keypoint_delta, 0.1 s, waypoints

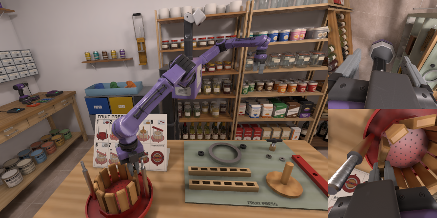R -156 477 478, 0 100 0, -87 0 -49, 13. L 708 257 1206, 0 100 0, -13 0 -99, 94. Base. Camera 625, -3 40 92, 100 7 0

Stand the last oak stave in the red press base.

R500501500489501494511501507 L501500500499500500498500500 B500500500
